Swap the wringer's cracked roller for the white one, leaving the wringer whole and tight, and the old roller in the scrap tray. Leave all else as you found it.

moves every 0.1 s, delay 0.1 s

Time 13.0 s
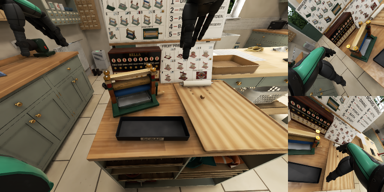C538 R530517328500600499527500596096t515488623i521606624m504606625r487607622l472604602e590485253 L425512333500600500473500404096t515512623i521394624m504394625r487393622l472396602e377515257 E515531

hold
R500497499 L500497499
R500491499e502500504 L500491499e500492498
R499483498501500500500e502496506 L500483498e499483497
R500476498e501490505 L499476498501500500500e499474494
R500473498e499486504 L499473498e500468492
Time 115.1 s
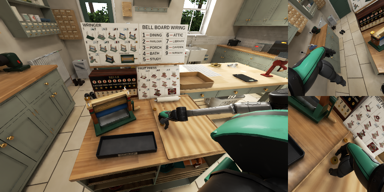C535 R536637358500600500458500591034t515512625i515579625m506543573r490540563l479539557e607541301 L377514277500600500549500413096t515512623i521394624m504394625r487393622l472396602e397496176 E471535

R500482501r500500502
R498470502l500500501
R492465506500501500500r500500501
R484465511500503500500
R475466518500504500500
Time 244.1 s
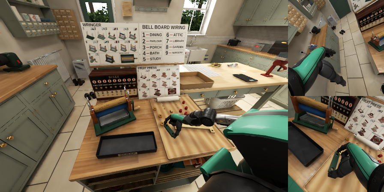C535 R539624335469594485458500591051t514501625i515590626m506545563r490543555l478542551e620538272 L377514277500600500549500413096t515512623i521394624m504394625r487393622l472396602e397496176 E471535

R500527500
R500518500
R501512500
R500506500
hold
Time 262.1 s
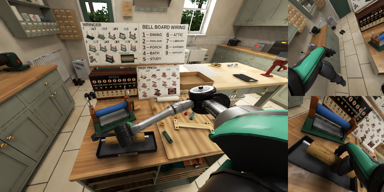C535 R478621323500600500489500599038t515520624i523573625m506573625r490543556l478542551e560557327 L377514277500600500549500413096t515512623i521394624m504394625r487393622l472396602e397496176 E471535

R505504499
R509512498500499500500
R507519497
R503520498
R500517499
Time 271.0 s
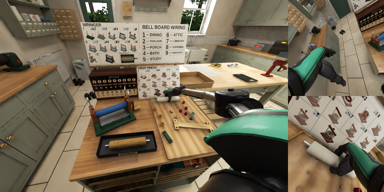C535 R557634425498599514485486598042t515518625i523575625m506574625r490541566l479539560e582555320 L377514277500600500549500413096t515512623i521394624m504394625r487393622l472396602e397496176 E471535

Rt501515497i500492499m500493498r500500498l500501498
Rt502524494i499486498m500486496r500500497l501500497
Rt502527492i499485497m500485495
Rt502528492i498484497m500484495r500500497l501500497
R500499500r500500497
R500494500l500500498
R500487500r500500497l500500498
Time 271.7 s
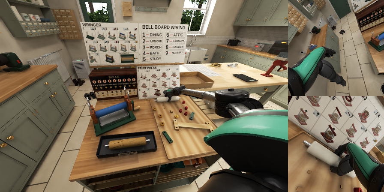C535 R557634425498599514485486598038t516521624i523573626m507573625r490540561l479539555e582555320 L377514277500600500549500413096t515512623i521394624m504394625r487393622l472396602e397496176 E471535

R499475500
R497465500r500501497l500501498
R490454500
R480449501499499500500
R470449502499498500500t502529491r500501498l500501498
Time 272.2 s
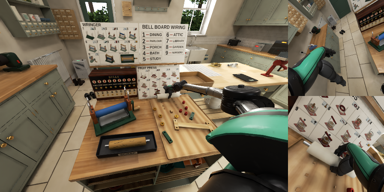C535 R555621425498599514485486598038t516520625i523573626m507573625r490541558l479540553e586550319 L377514277500600500549500413096t515512623i521394624m504394625r487393622l472396602e396496176 E471535

R464454503499498500500e492485508
R461456502499498500500
R461456501r499501499l500501499
R461458496498499500500
R460459490498498500500
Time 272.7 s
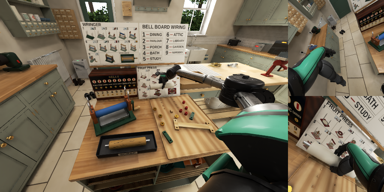C535 R535596426498599512482488598038t516520624i523573626m507573625r490542556l478542551e581541323 L377514277500600500549500413096t515512623i521394624m504394625r487393622l472396602e397495176 E471535

R460461483498495499500
R461465476498493499500
R462469470497492499500
R464472466497491499500
R463476464497491500500
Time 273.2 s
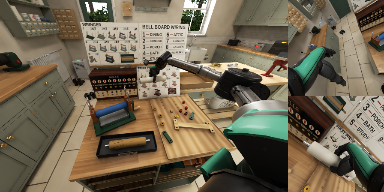C535 R515579415498600507472493596038t516520624i523573626m507573625r489543556l478542551e579537324 L377514277500600500549500413096t515512623i521394624m504394625r487393622l472396602e397495176 E471535

R462480464497493500500
R458485465497494499500
R455488467498494499500
R452493469498495500500e481494507
R452496470499496500500
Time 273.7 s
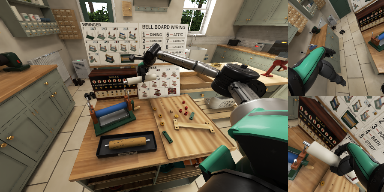C535 R496571399499600503461497592038t516520624i523573626m507573625r489543556l478542551e575535326 L377514277500600500549500413096t515512623i521394624m504394625r487393622l472396602e397495176 E471535

R451497471499496500500
R451499471499496499500
R452498472499497500500
R452498471499497500500
R455497473499496500500
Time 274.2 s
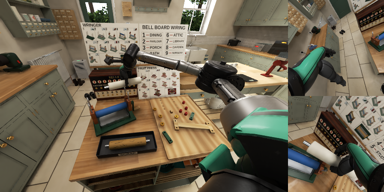C535 R467571382499600501455499589038t516520624i523573626m507573625r489543556l478542551e557534331 L377515277500600500549500413096t515512623i521394624m504394625r487393622l472396602e397496176 E471535

R459498475499496500500
R467501480
R475506485500498500500
R485517491
R492528495
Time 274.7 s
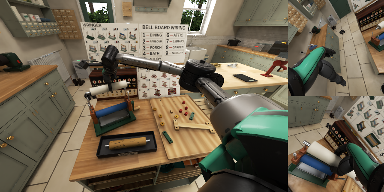C535 R449574372500600500450500587038t516520624i523573626m507573625r489543556l478542551e545535331 L377515277500600500549500413096t515512623i521394624m504394625r487393622l472396602e397496176 E471535

R498534497
R499531498
R500519499
R500505500
hold
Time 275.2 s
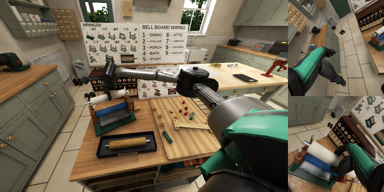C535 R448588371500600500450500587038t516520624i523573626m507573625r489543556l478542551e544540331 L377515277500600500549500413096t515512623i521394624m504394625r487393622l472396602e397496176 E471535

hold
hold
R501498499
hold
hold
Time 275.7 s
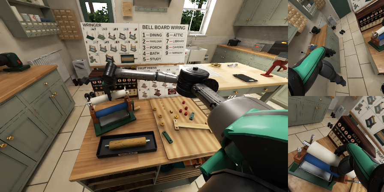C535 R448588371500600500450500587038t516520624i523573626m507573625r489543556l478542551e545540331 L377515277500600500549500413096t515512623i521394624m504394625r487393622l472396602e397496176 E471535

R501506499500499500500
R502514498499499501500
R502516498499499501500
R501510499
R500504500
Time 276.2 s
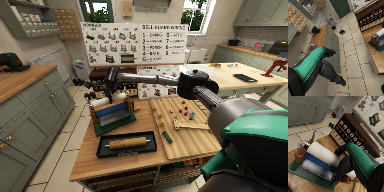C535 R448594370499600499449500586038t516520624i523573626m507573625r489543556l478542551e546543331 L377515277500600500549500413096t515512623i521394624m504394625r487393622l472396602e397496176 E471535

hold
R500498499
hold
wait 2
R501499499
R500501499
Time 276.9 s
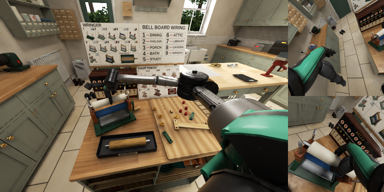C535 R448595371499600499449500586038t516520624i523573626m507573625r489543556l478542551e546543331 L377515277500600500549500413096t515512623i521394624m504394625r487393622l472396602e397496176 E471535

R500503500
R500503500
R501504499
R500504499
R500503500
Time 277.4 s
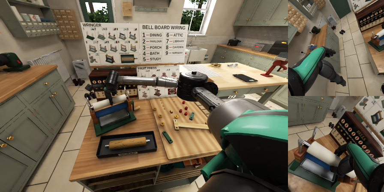C535 R448598370499600499449500586038t516520624i523573626m507573625r489543556l478542551e545544331 L377515277500600500549500413096t515512623i521394624m504394625r487393622l472396602e397496176 E471535

R500503500
R501503499
R501504499
R500504499
R500504499
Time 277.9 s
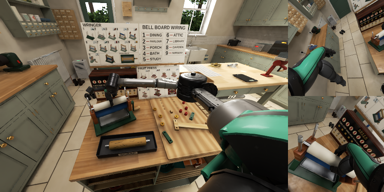C535 R448601371499600499449500586038t516520624i523573626m507573625r489543556l478542551e545545331 L377515277500600500549500413096t515512623i521394624m504394625r487393622l472396602e397496176 E471535

R500504499
R501504499
R501503499
R500498499
hold
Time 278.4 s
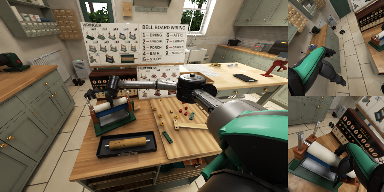C535 R448603371498600499449500586038t516521624i523573626m507573625r489543556l478542551e545546331 L377515277500600500549500413096t515512623i521394624m504394625r487393622l472396602e397496176 E471535

R500498500
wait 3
R500499500t502523494i500488497m499488497
Rt501509499i500495499m499495499
Rt500499500i500501500m500501500
Rt500499500
Rt500499500i499502500m501502500
Rt500499500i500503500m500502500
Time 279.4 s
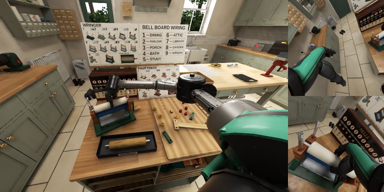C535 R448603371499600499449500586042t516518625i523575626m507575625r489543556l478542551e545546331 L377515277500600500549500413096t515512623i521394624m504394625r487393622l472396602e397496176 E471535

Rt500495500i500505500m500505500r500500501l500500501
Rt500491500i500509500m500510500r500500503l501498504
Rt500487500i500513500m500514500r500499504l500499503
Rt499484500i500516500m500517500r500498507l500499504
Rt499483500i500517500m500518500r500500504
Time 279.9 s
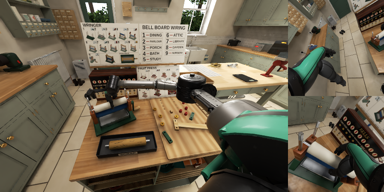C535 R448603371499600499449500586065t516507625i523587626m507587626r490542559l478541554e545546331 L377515277500600500549500413096t515512623i521394624m504394625r487393622l472396602e397496176 E471535

Rt500485499i500515499m500515500r500501504l501498504
Rr500500502
Rr500500502l501499503
hold
Rr500499501
R501498500
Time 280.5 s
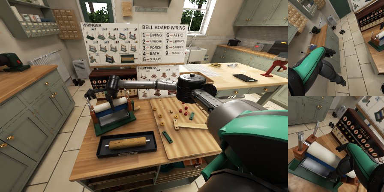C535 R448603371499600499449500586096t515490624i523604625m507605626r490541565l478539559e545546331 L377515277500600500549500413096t515512623i521394624m504394625r487393622l472396602e397496176 E471535

R501486500
R500471500r500500501
R500458499
R500451499
R501454500
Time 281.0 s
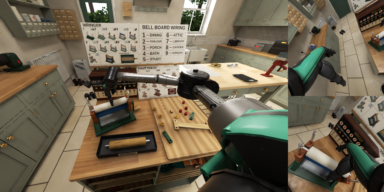C535 R448587371498600499449500586096t515490624i523604625m507605626r490541566l479539559e546540331 L377514277500600500549500413096t515512623i521394624m504394625r487393622l472396602e397496176 E471535

R502462499
R507476497
R514487495499500501500
R525495491499501503500
R535498487498501504500
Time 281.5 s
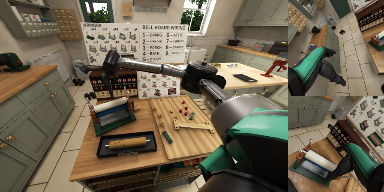C535 R454575368496600499449499586096t515490624i523604625m507605626r490541566l479539559e553535331 L377515277500600500549500413096t515512623i521394624m504394625r487393622l472396602e397496176 E471535

R544500483497501504500
R551500481497502504500
R554501480497502504500
R554501479497502504500
R553501479496501504500
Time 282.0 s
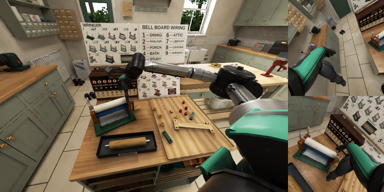C535 R479575359488599495452499588096t515490624i523604625m507605626r490541566l479539559e581537324 L377514277500600500549500413096t515512623i521394624m504394625r487393622l472396602e396496176 E471535

R553500479496501504500
R554500479497501504500
R554500479497502505500
R554501479496502505500
R554501480496501504500
